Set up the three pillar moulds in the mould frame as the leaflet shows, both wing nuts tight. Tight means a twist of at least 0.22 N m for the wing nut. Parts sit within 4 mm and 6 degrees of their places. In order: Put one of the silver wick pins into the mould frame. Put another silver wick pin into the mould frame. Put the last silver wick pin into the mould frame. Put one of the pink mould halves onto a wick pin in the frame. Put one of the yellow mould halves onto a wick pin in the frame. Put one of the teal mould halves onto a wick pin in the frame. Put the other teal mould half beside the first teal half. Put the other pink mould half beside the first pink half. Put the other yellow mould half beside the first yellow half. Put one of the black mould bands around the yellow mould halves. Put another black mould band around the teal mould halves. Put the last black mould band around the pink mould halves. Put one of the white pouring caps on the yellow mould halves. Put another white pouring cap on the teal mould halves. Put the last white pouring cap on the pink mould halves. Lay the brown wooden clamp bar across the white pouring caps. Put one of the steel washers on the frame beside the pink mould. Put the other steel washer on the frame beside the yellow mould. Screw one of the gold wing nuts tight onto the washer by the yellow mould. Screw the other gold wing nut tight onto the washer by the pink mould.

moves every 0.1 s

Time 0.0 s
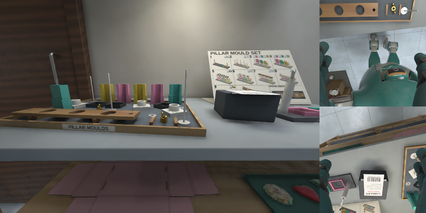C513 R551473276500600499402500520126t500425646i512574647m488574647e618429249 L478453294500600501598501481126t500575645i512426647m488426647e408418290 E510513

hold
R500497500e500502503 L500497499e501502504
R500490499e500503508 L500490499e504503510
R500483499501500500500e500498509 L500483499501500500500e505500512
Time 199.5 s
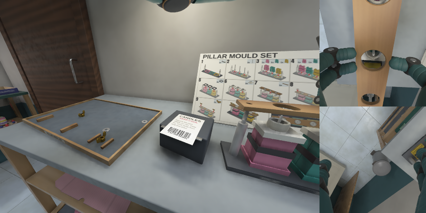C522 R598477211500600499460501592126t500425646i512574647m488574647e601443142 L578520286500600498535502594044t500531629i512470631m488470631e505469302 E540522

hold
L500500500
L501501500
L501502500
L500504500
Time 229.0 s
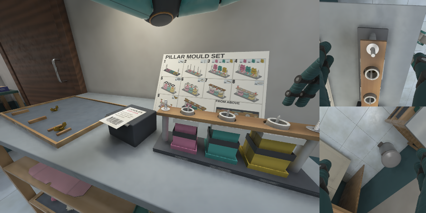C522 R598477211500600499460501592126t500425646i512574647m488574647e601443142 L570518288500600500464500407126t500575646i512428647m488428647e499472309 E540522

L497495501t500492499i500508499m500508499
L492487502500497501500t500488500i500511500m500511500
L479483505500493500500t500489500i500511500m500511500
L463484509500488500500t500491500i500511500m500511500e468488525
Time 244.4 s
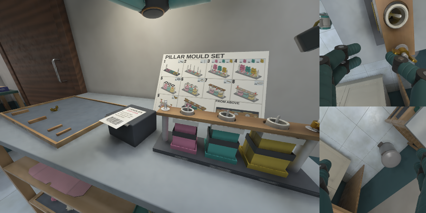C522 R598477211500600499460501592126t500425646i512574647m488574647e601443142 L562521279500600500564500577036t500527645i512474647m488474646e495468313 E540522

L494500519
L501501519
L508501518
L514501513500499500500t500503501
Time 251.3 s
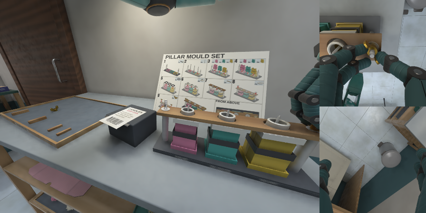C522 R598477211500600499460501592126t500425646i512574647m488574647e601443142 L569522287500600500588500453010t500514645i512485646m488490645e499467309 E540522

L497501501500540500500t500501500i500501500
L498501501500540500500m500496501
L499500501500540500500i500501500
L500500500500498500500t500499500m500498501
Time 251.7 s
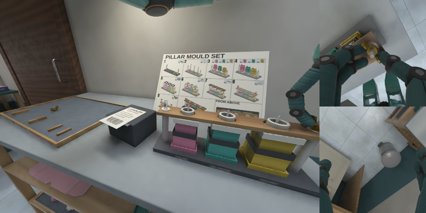C522 R598477211500600499460501592126t500425646i512574647m488574647e601443142 L569522287500600500553500415016t500517645i512483647m488485646e498467310 E540522

hold
hold
Lt500499500
hold
L500500500500501500500i500501500
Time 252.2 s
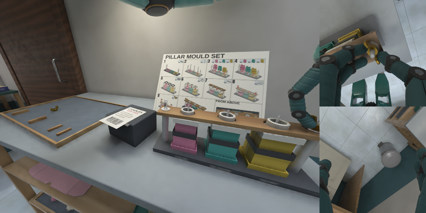C522 R598477211500600499460501592126t500425646i512574647m488574647e601443142 L569522287500600500566500425015t500516645i512484647m488484646e498467310 E540522

L500500500500510500500
L499500501500522500500
L499500502500529500500
L499500502500530500500
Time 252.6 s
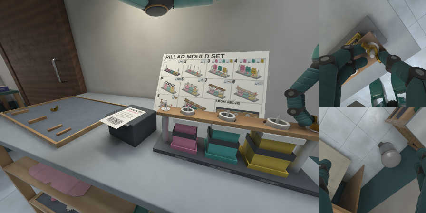C522 R598477211500600499460501592126t500425646i512574647m488574647e601443142 L569522287500600500538500407018t500518646i512482647m488484646e498467310 E540522

L500500501500521500500
L500501501500509500500i500503499
L500501500500503500500
hold
Lt500498499
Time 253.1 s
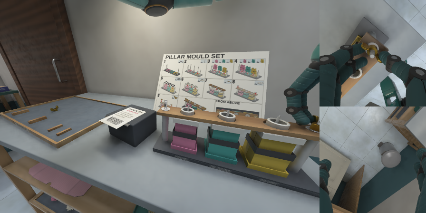C522 R598477211500600499460501592126t500425646i512574647m488574647e601443142 L569522288500600500525500403019t500518646i512481648m488484646e498467310 E540522

L500500500500499500500t500499500i500502500
L500500500500495500500t500501500i500499500
L500499500500493500500t500502500i500498500m500498500
L500499500500493500500t500503500i500497500m500496500
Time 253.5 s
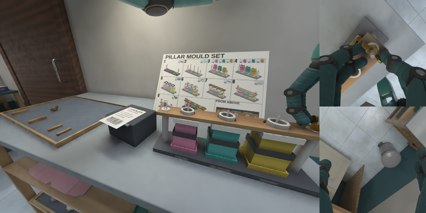C522 R598477211500600499460501592126t500425646i512574647m488574647e601443142 L569522287500600500532500405021t500520646i512480648m488484646e498467310 E540522

L500500500500495500500t500504500i500496500m500495500
Lt500508499i500493499m500491500
L500499500t500506499i500495499
L500498500i500497499
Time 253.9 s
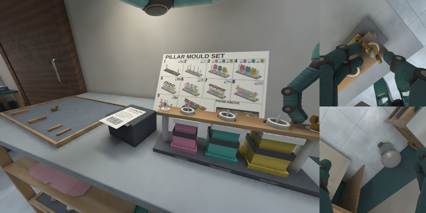C522 R598477211500600499460501592126t500425646i512574647m488574647e601443142 L569522287500600500536501407034t500526646i512474647m488477646e498467310 E540522

L499491501500505500500t500501500
L498482501500511500500
L488476505
L475474510500499500500
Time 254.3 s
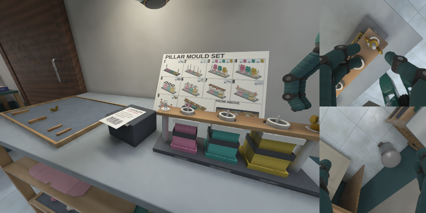C522 R598477211500600499460501592126t500425646i512574647m488574647e601443142 L566515289500600501527501404037t500527645i512473647m488474646e496463312 E540522

L461478517500493500500
L450486521500490500500
L444494523499489500500i500501500
L442498524499488501500
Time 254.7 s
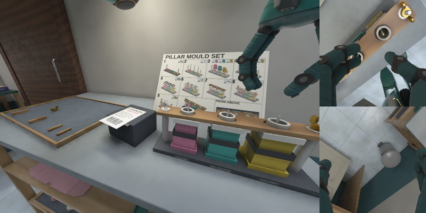C522 R598477211500600499460501592126t500425646i512574647m488574647e601443142 L546508297501600501539500408037t500527645i512473647m488474646e477460324 E540522

L442501524499488501500
L443504523500488501500
L443507523500488501500
L443507523499488501500
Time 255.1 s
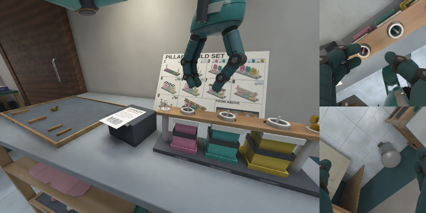C522 R598477211500600499460500592126t500425646i512574647m488574647e601443142 L521509308501600501556500417036t500527645i512474647m488474646e450461331 E540522

L443508524499488501500
L443509524500488501500
L443510523500489501500
L443510523500489500500
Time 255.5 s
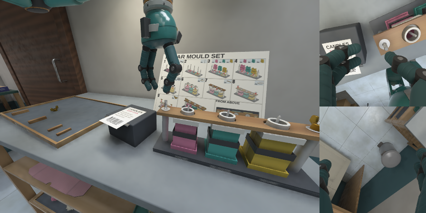C522 R598477211500600499460500592126t500425646i512574647m488574647e601443142 L496513319500600500570500428036t500527645i512474647m488474646e422459329 E540522

L444510524500488500500
L444511524500488501500
L443511523500489501500
L443512523500489500500
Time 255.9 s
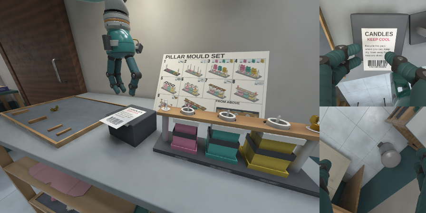C522 R598477211500600499460501592126t500425646i512574647m488574647e601443142 L471518330500600500581500442036t500527645i512474647m488474646e398453316 E540522

L444512523500488500500
L444512523500488501500
L444512523501489501500
L444512523501489500500e485486475
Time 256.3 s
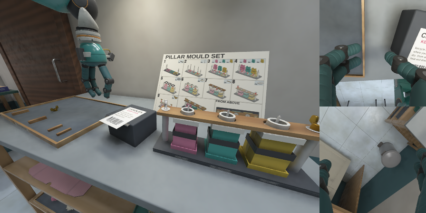C522 R598477211500600499460501592126t500425646i512574647m488574647e601443142 L446524340500600500590500457036t500527645i512474647m488474646e386443303 E540522

L443512523500488500500
L444512524500488500500
L443512523500489501500
L443512523501489501500
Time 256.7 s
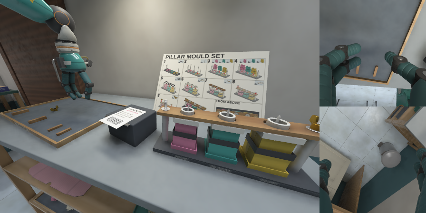C522 R598477211500600499460501592126t500425646i512574647m488574647e601443142 L421529351500600499597499474036t500527645i512474647m488474646e382439296 E540522

L444512523501488501500
L444512523500488500500
L444513523500489500500
L444513522501489501500
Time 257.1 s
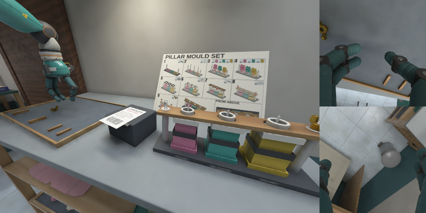C522 R598477211500600499460501592126t500425646i512574647m488574647e601443142 L397535362501600499600499492036t500527645i512474647m488474646e382441297 E540522

L448513520501490501500
L454511519500491501500
L467510514500493501500
L481509508501496501500
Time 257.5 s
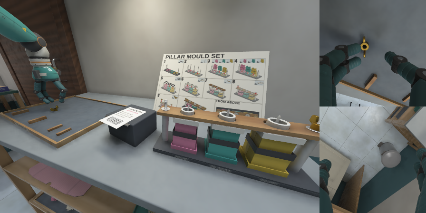C522 R598477211500600499460501592126t500425646i512574647m488574647e601443142 L377540370501600499600499505036t500527645i512474647m488474646e385448304 E540522

L491506503501498501500
hold
hold
L500500500500500500500
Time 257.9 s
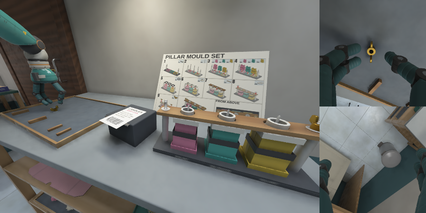C522 R598477211500600499460501592126t500425646i512574647m488574647e601443142 L375541371500600500600500507036t500527645i512474647m488474646e385449305 E540522

hold
Lt500498500i500502500m500501500
L500505498t500495500i500505500m500505500
L500512495
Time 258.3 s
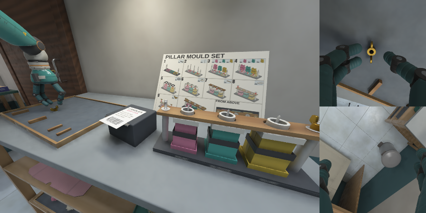C522 R598477211500600499460501592126t500425646i512574647m488574647e601443142 L375543370500600500600500507031t500524645i512477647m488476646e385449305 E540522

L500517495t500496500i500504500m500505500
L500517497500499500500t500497499m500502499
L500512499t500499500m500501500
Lt500497499i500502499m500502499
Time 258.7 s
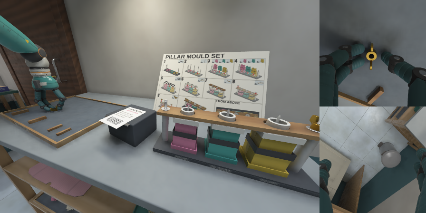C522 R598477211500600499460501592126t500425646i512574647m488574647e601443142 L375549369500600500600500508025t500521645i512480646m488480646e386451306 E540522

Lt500494498i500505498m500505499
Lt500500501i500500501m500499500
Lt500501501i500500501m500499501
Lt500498501i500503501m500502501
L500501499t500496500i500505500
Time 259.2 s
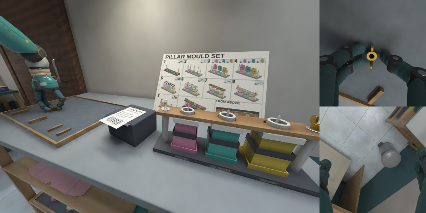C522 R598477211500600499460501592126t500425646i512574647m488574647e601443142 L375549369500600500600500508021t500519645i512482647m488481646e386451306 E540522

Lt500495500i500505500m500504500
Lt500496500i500505500m500505500
Lt500496500i500505500m500505500
Lt500495500i500505500
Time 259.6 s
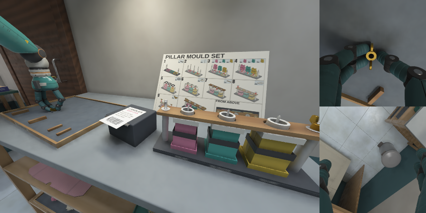C522 R598477211500600499460501592126t500425646i512574647m488574647e601443142 L375549369500600500600500508011t500514645i512487647m488486647e386451306 E540522

Lt500501500i500501500m500505500
Lt500499500i500502500m500501500
L502497499t500496498i500504498m500503499
L506492498t500491497i500507497m500504498
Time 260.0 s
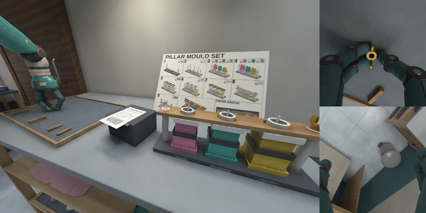C522 R598477211500600499460501592126t500425646i512574647m488574647e601443142 L375548369500600500600500508010t500514646i512488647m488488647e385451306 E540522

L516488493
L529487487t500491497m500505498
L542486482t500492497
L550485479500499499500i500507498m500506498e493485483
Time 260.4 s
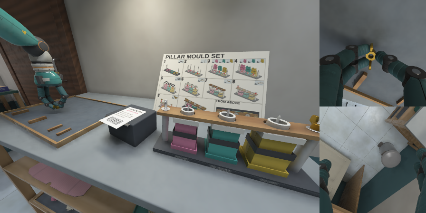C522 R598477211500600499460501592126t500425646i512574647m488574647e601443142 L387543363500600500600500508007t500512645i512489647m488488647e383444300 E540522

L553485477i500507497
L554485476499499499500
L554485476499498500500
L554485477t500492496
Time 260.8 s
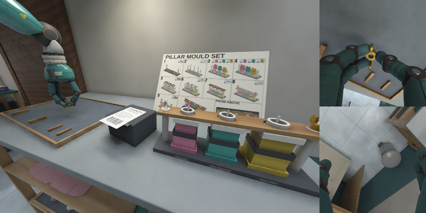C522 R598477211500600499460501592126t500425646i512574647m488574647e601443142 L410536352500600500600500510007t500512645i512489646m488488647e382439295 E540522

L554486476
L555486476499499499500
L555486476
L555487476499498499500
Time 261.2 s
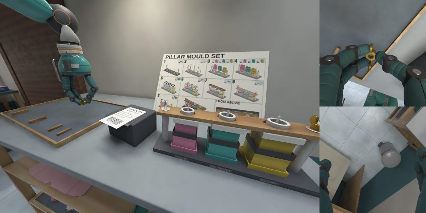C522 R598477211500600499460501592126t500425646i512574647m488574647e601443142 L434530341500600500599500511007t500512645i512489646m488488647e383439297 E540522

L554487476
L554486476
L554486476499499500500
L554487475
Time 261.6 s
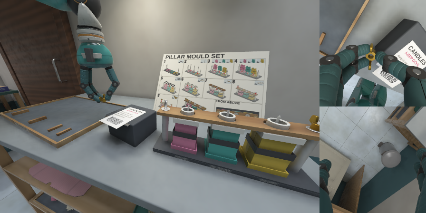C522 R598477211500600499460501592126t500425646i512574647m488574647e601443142 L458523330500600500599500513007t500512645i512489646m488488647e389447308 E540522

L555487476500499499500t500492497i500507498m500507497e533523535
L555487476500498499500e542520535
L554487475e548518533
L553487475499499500500e554517530
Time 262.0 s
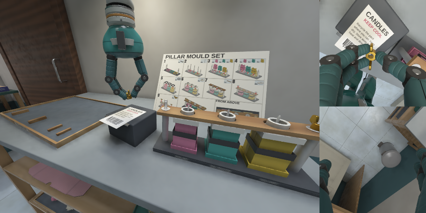C522 R598477211500600499460501592126t500425646i512574647m488574647e601443142 L481518319500600501599500514007t500512645i512489647m488489646e407456323 E540522

L550488477499499500500e555513524
L545491480e552508517
L533494486e538504510
L518501491
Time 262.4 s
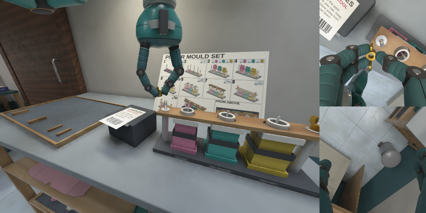C522 R598477211500600499460501592126t500425646i512574647m488574647e601443142 L500514310500600500599500515007t500512645i512489647m488489646e429460331 E540522

L508501496500499499500
hold
hold
hold
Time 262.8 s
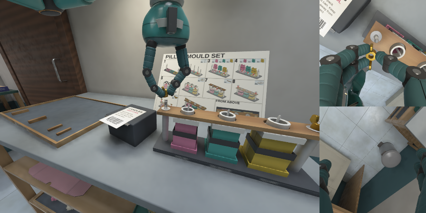C522 R598477211500600499460501592126t500425646i512574647m488574647e601443142 L503513309500600500599500516007t500512645i512489647m488489646e431461331 E540522

L502502506
L503504512
L502505511
L502504508
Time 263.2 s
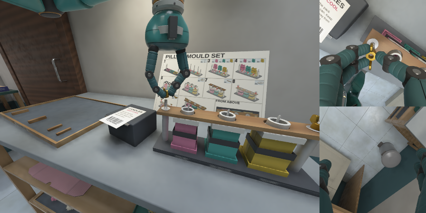C522 R598477211500600499460501592126t500425646i512574647m488574647e601443142 L504515313500600500599500516007t500512645i512489647m488489646e431462331 E540522

L501504504
L500504501
L500505500
L500505500
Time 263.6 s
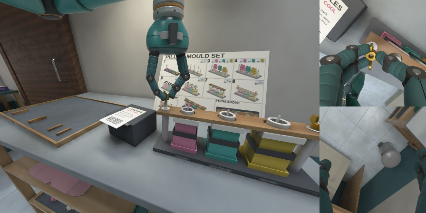C522 R598477211500600499460501592126t500425646i512574647m488574647e601443142 L504517314500600500599500516007t500512645i512489647m488489646e431463331 E540522

hold
L500501500
hold
hold
L500503500
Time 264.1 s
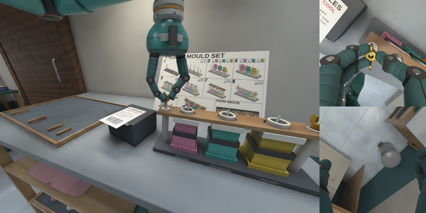C522 R598477211500600499460501592126t500425646i512574647m488574647e601443142 L504518313500600500599500516007t500512645i512489647m488489646e431463331 E540522

L499506499
L499508499
L500507500
L500505500
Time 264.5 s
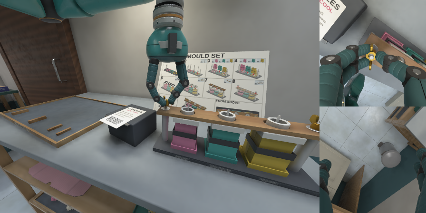C522 R598477211500600499460501592126t500425646i512574647m488574647e601443142 L504521313500600500599500516007t500513645i512489647m488489646e431464331 E540522

L500504500500501500500
L500502500500507500500
L499500500500513500500
L499500500500515500500
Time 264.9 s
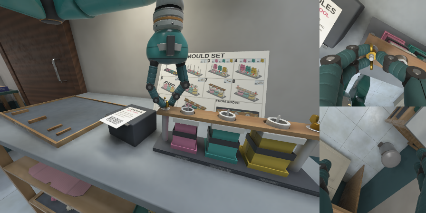C522 R598477211500600499460501592126t500425646i512574647m488574647e601443142 L504521313500600500600500503007t500513645i512489647m488490646e431465331 E540522

L499500500500516500500t500494498i500505498m500503499
L500500500500516500500t500493498
L500500500500516500500t500492497i500506498m500504499
L500500500500516500500i500505498m500503499
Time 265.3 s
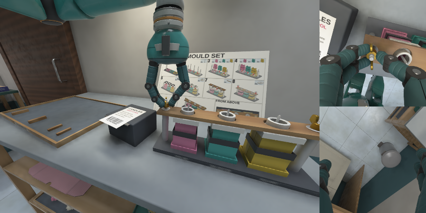C522 R598477211500600499460501592126t500425646i512574647m488574647e601443142 L504521313500600500598500479007t500513646i512489647m488489646e431466331 E540522

L500500500500516500500t500493497
L499500500500516500500
L499500500500515500500
L500500500500509500500
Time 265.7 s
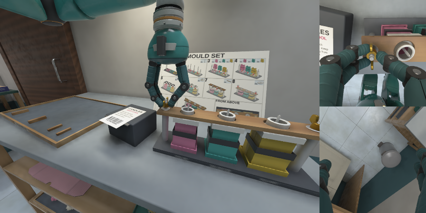C522 R598477211500600499460501592126t500425646i512574647m488574647e601443142 L504521313500600500590500457008t500514646i512489647m488489646e431466332 E540522

Lt500492497
Lt500493497
hold
Lt500495498i500504498m500502499
Lt500498500i500501500m500501500
L499499500t500501500i500499500m500499500
Lt500502500i500498500m500498500
